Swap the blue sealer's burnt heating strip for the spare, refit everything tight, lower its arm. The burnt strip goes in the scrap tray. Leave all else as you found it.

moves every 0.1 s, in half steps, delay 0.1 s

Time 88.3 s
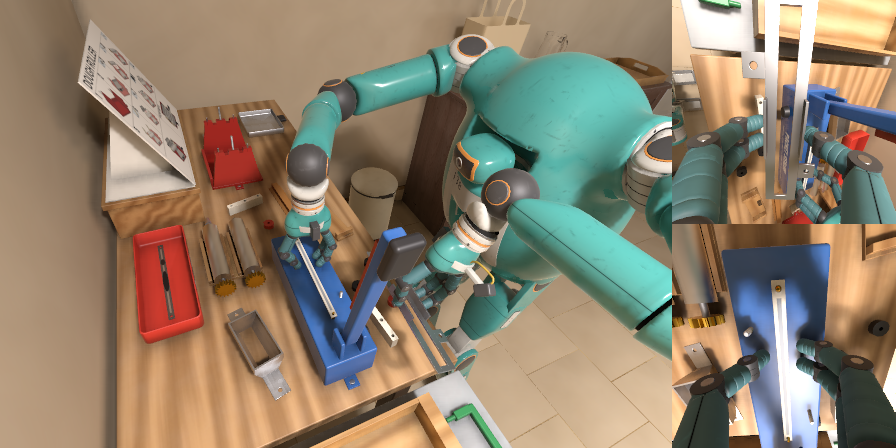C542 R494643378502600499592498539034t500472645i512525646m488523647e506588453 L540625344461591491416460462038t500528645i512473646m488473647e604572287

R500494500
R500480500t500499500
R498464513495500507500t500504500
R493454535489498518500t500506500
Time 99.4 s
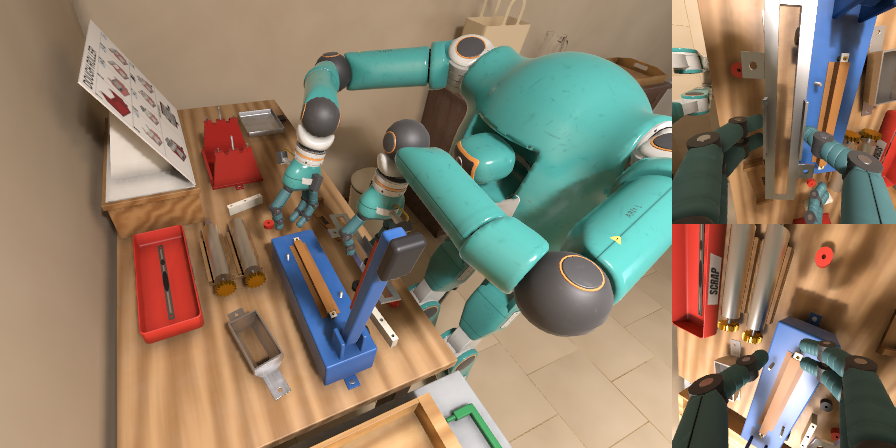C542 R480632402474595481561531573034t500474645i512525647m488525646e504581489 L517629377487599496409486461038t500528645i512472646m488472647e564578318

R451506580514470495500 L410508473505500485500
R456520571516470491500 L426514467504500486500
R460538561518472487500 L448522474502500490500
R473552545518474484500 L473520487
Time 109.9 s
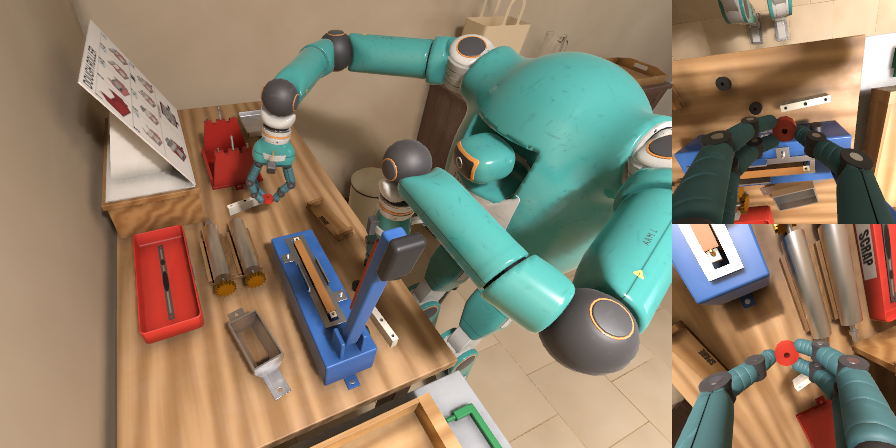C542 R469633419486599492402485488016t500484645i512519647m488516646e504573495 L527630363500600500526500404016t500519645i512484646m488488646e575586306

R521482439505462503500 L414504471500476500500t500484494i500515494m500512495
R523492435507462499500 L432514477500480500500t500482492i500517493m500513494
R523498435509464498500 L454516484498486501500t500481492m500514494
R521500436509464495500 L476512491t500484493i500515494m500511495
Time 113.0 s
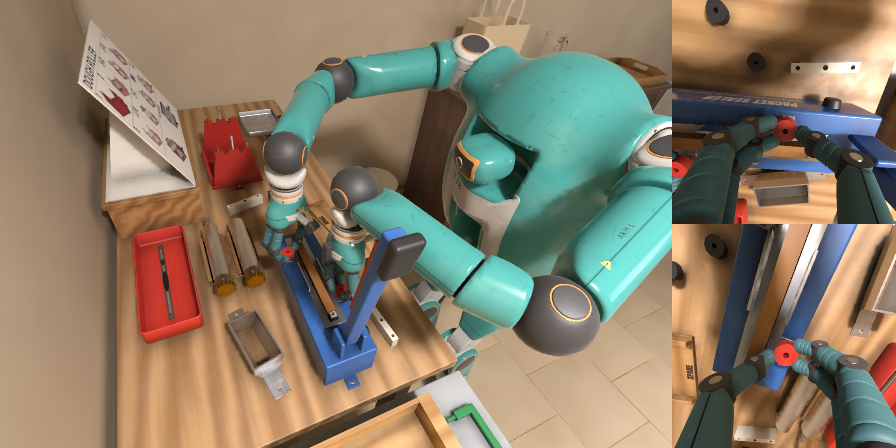C542 R483640383500600500433500425016t500483645i512518646m488515646e503577455 L511640359500600500544500410016t500520645i512485646m488488646e570588313

Rt500518492i500483494m500489496 Lt500485494i500513494m500508497
Rt500520491i500482493m500488496 L500502500t500483493i500515494m500509496
Lt500481492i500516493m500511496
Lt500480492i500517493
Rt500520491 Lm500511496
R500504500500508500500 L498502501500508500500
R500504500500544500500 L500502503500546500500
R503504500500586500500 L500502503499586498500
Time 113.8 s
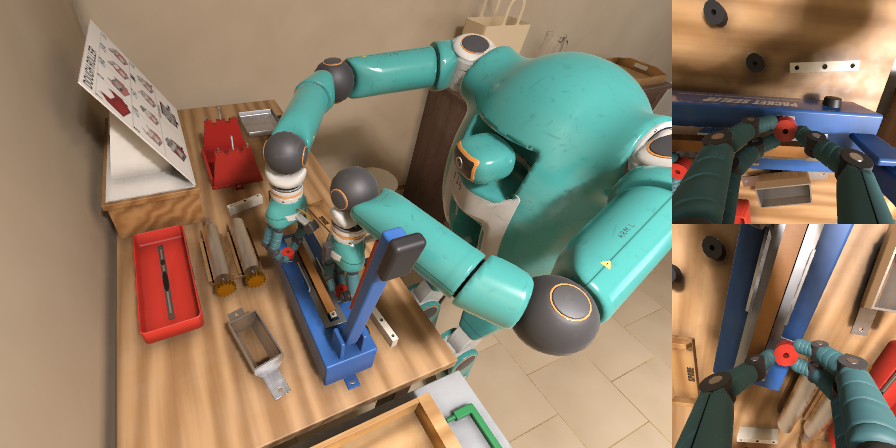C542 R484640383500600500424500435015t500483645i512518646m488514645e503577455 L511640359500600500530500405015t500520645i512485646m488489646e570588313

R503504500500606500500 L501502502499606498500
R502504499500610500500 L501502502500610500500
R502504499502608499500 L501502502500610500500
R502504499500610500500 L501502502499612498500
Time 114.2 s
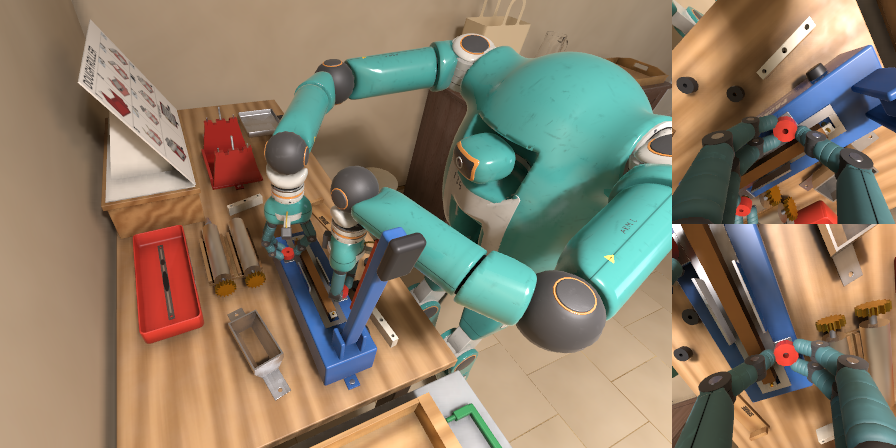C542 R484640383500600500400500499015t500483645i512518646m488514646e503578455 L511640360500600500462500407015t500520645i512485646m488489646e570586313

R502504499500610500500 L503504500499612498500
R502504499500610500500 L503504500499610498500
R500504500500608500500 L503502500500608500500
R500504500500610500500 L502502499500610500500
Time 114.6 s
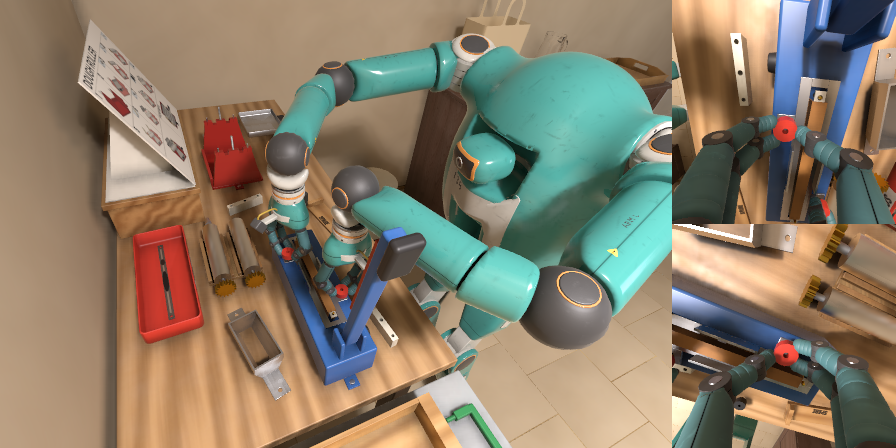C542 R484640382500600499439500579015t500483645i512518646m488514645e504579455 L512640360500600500403500475015t500520645i512485646m488489646e569582312

R500504500502610499500 L502504499499610498500
R499504498502610499500 L502504499499610498500
R500504500500610500500 L502502496500612500500
R500504500500608500500 L500504497500610500500
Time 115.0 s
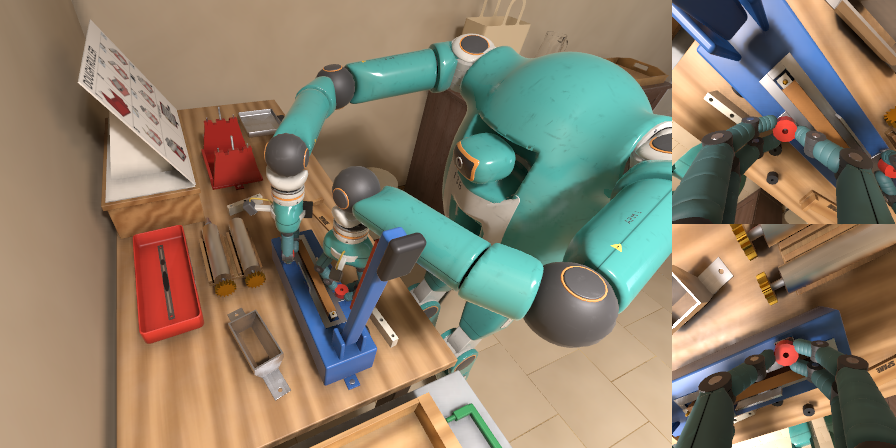C542 R484640381500600500506500600015t500483645i512518646m488514645e504580454 L512640360500600500411500545015t500519645i512485646m488489646e569580311

R498504501500610500500 L500504497500610500500
R498504501500610500500 L500504497500610500500
R498504501502608499500e505516496 L500504497500610500500
R498504501502610499500 L497504497499610498500
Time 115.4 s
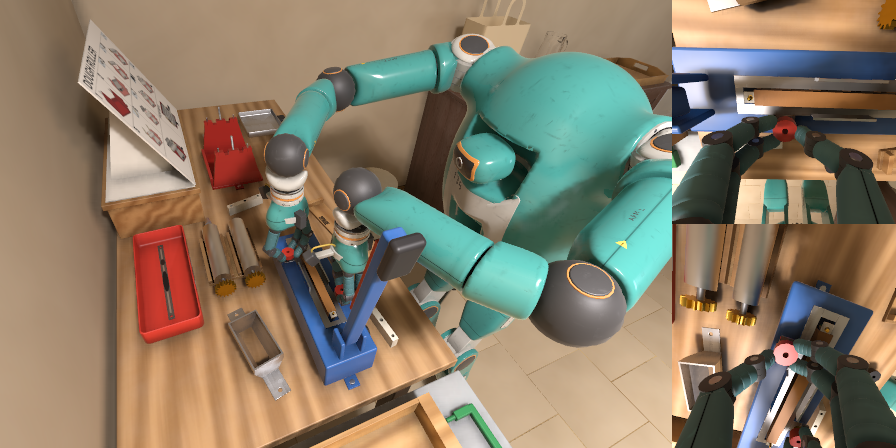C542 R484640381500600500583500556015t500483645i512517646m488513645e505583453 L512640359500600500483500598015t500519645i512485646m488489646e570578311

R500504503500610500500 L497504497497610500500
R500504503500608500500 L499504498500610500500
R500504503500598500500 L499504498500610500500
R500504503500590500500 L497504500500610500500
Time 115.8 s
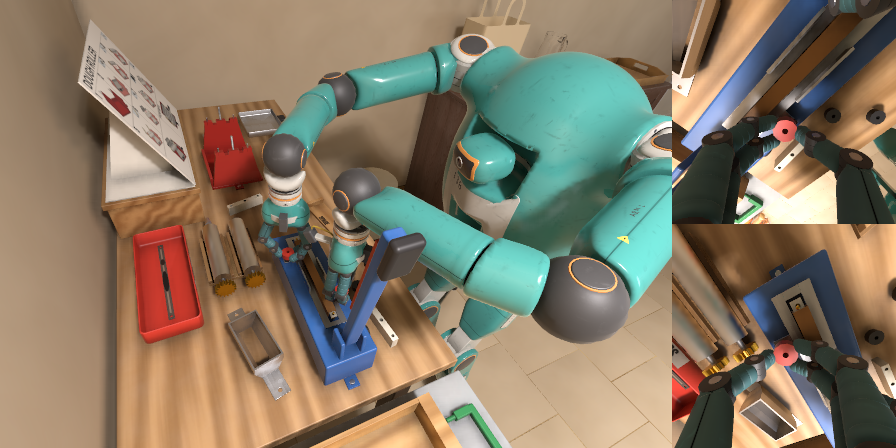C542 R483640381499600500598501481015t500483645i512517646m488513645e505585453 L512640359500600500560500580015t500519645i512485646m488489646e569576310

R501504502500596500500 L497504500499612498500
R501504502500602500500 L497504500499608498500
R503504503499596498500 L497504500500598500500
R503504503499588498500 L498504501500590500500
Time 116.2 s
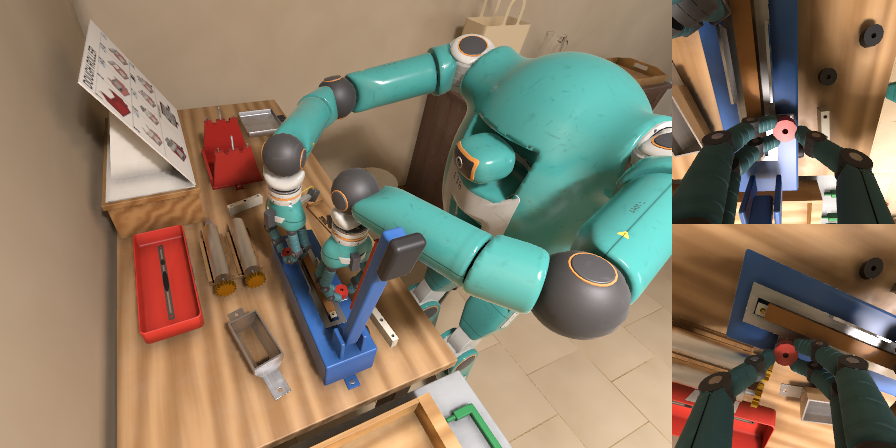C542 R483640382499600500568500427015t500483645i512517646m488513645e505586453 L512640359500600500598500522015t500519645i512485646m488489646e569575311

R501504502500582500500 L498504501500584500500
R503504500500576500500 L498504501500578500500
R503504500500548500500 L498504501500548500500
L498504501499518498500
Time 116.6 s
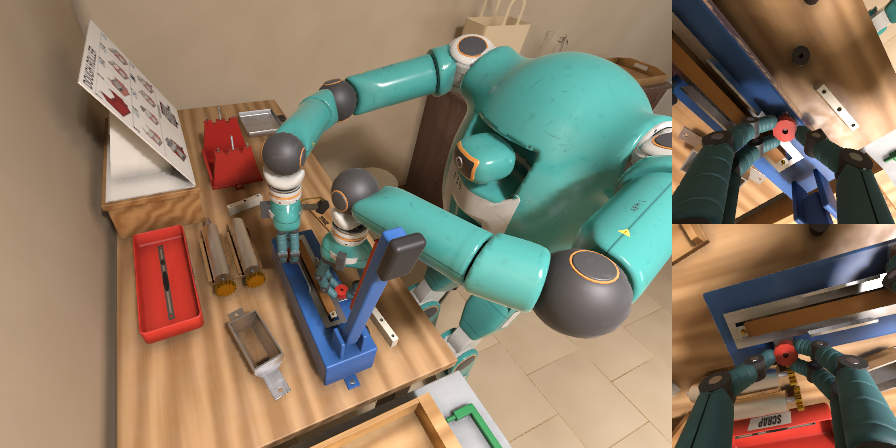C542 R483640382500600500518500402015t500483645i512517646m488513645e506588453 L511640359499600500594501465015t500519645i512485646m488489646e569575311

R502504499502504499500
hold
hold
R502498499t500516493i500486495m500493497 L503500500t500485494i500513495m500508497
R504492499t500505498i500495499m500497499 L504494499t500495498i500505498m500503499
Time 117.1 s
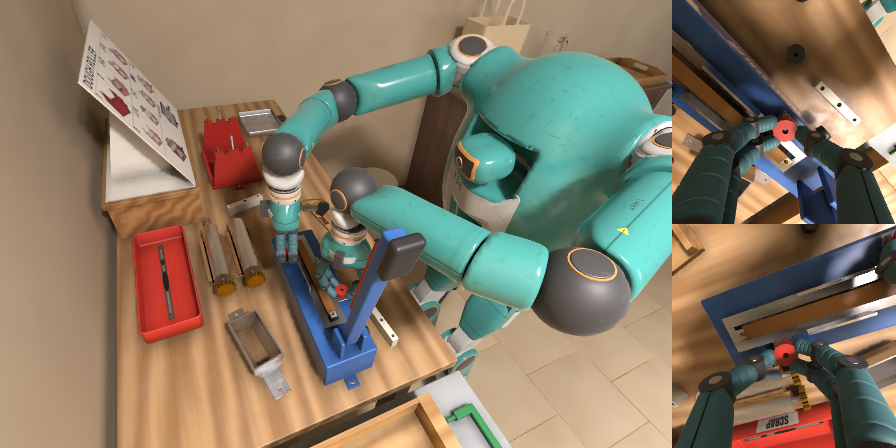C542 R483640382500600500514500401015t500483645i512517646m488513645e506588453 L511640359500600499592500462015t500519645i512485646m488489646e568574311

R504488499t500499500i500501500m500501500 L504490499t500501500i500499500m500499500
R504486499500492500500t500498500i500502500m500502500 L506488500500492500500t500502500i500499500m500499500
R504486499498454501500t500497500i500503500m500503500 L506488500501456502500t500504500i500498499m500498499
R504494499500414500500t500497500i500503500 L506496500501416502500m500498499
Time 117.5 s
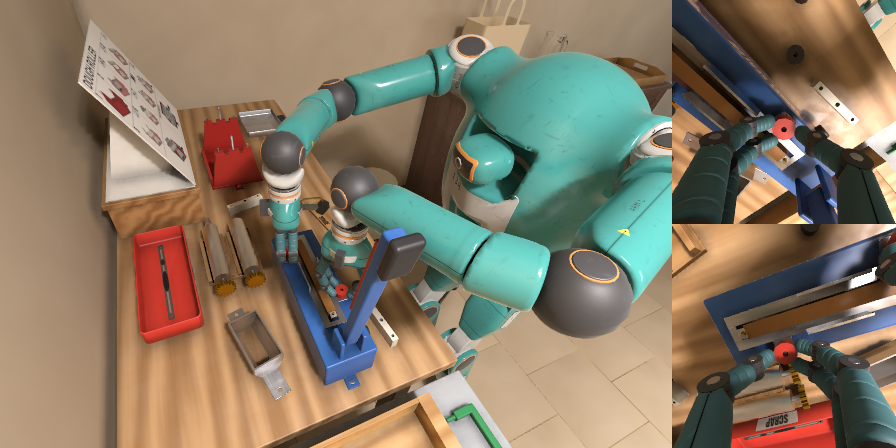C542 R483639382500600500516500401020t500481646i512519647m488516646e505587453 L512639359500600500593500464019t500520645i512482647m488486647e569574311

R499502498502394499500i500502500m500504500 L503504500500396500500t500501500i500498500
R496502498500390500500t500498500m500504500e499496498 L500504503502392499500t500499500i500498500m500497500
R499502498500390500500 L500500503502390499500t500499500i500498500m500494500
R502502499502392499500m500502501 L500500503500392500500i500498501
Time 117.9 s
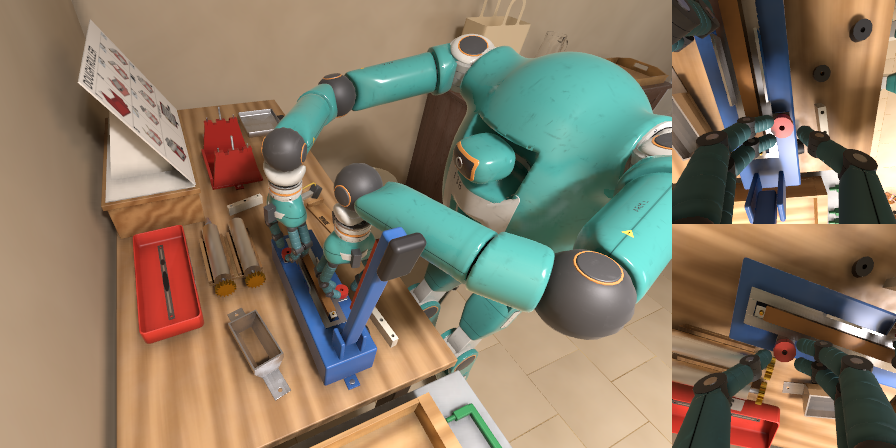C542 R483638382500600500584500445026t500477646i512522647m488520646e505585453 L512638359500600500590500543024t500523645i512480646m488483646e569575311

R502500499500392500500 L500500503500392503500i500498501m500496501
R502502499499392498500m500501500 L500502503501392502500
R502502499502390499500 L498502501500392500500t500501500
R500500500500390500500 L497500503500392500500
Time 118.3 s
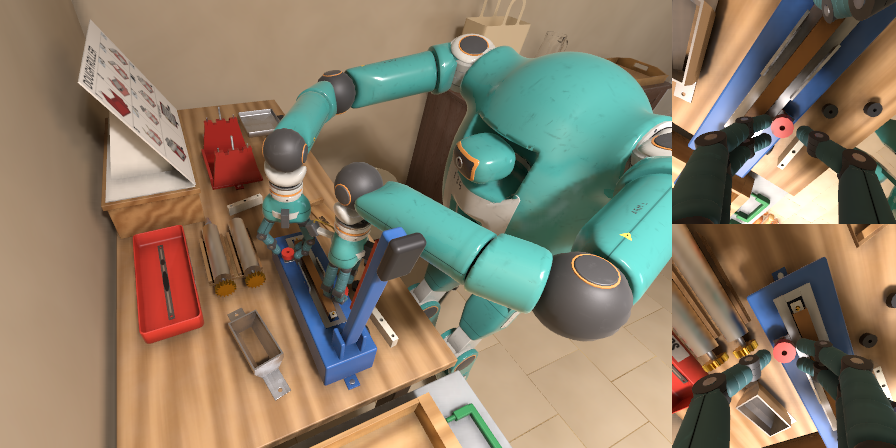C542 R483638382500600500597500524027t500477646i512522647m488521647e504582453 L512638360500600500530500595027t500522645i512478647m488478647e569576311

R503500500500392500500 L498500501501392502500
R503500500500392500500 L498500501501392502500
R503500500500390500500 L497502500500392500500
R500500500500390500500 L497502500500392500500
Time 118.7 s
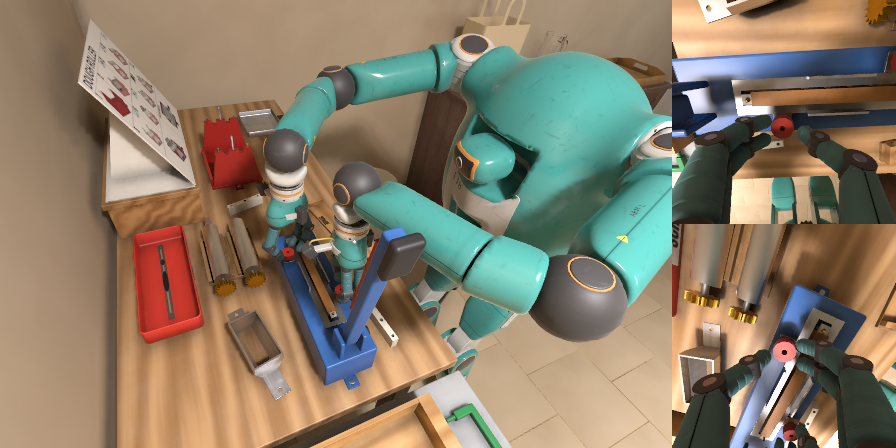C542 R484638382500600500548500587027t500477646i512522647m488522646e504580454 L512638360500600500451500587028t500523645i512478647m488478647e569577311

R501502502502390499500 L497500500500392500500
R501502502502390499500 L497500500501392502500
R501500502499392498500 L499500498501392502500
R501500502499390498500 L500500497500392500500
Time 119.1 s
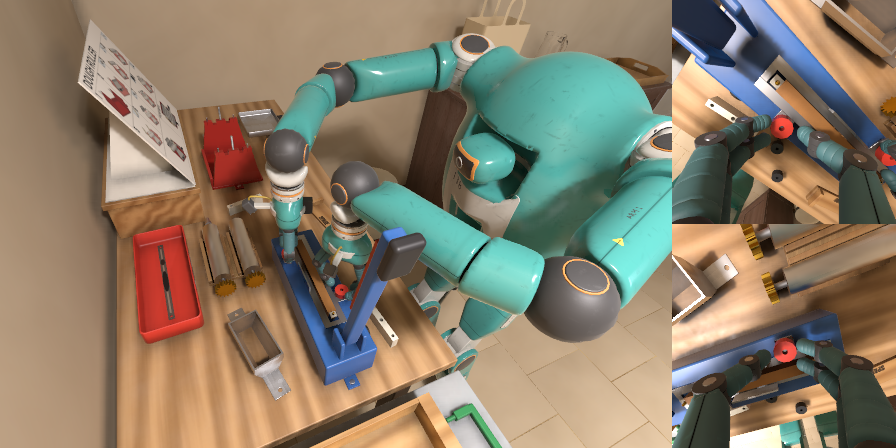C542 R484638382500600500468500595027t500477646i512522647m488522646e504578454 L511638360500600500403500525028t500523645i512478647m488478647e569579312

R500500503500390500500 L499500498500392500500
R498500501500392500500 L499502498501392502500
R498500501500402500500 L500502497501392502500
R500500500500414500500 L500500497500392500500
